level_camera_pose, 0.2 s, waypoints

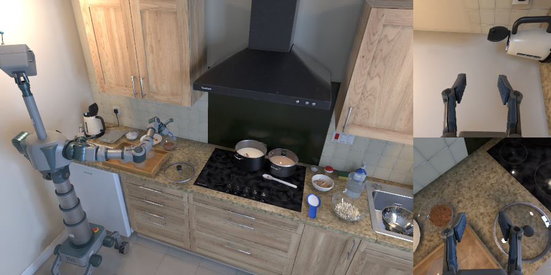R -266 1167 1846, 52 79 33, 52 1 -86, 59. L -990 1125 1903, -27 -21 94, -6 98 21, 57. Base. Camera 1399, 0 54 84, 100 0 0
R433792712552579533552501414059 L253781726473479594494598521057 B500500500

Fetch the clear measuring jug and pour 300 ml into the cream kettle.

B496494502
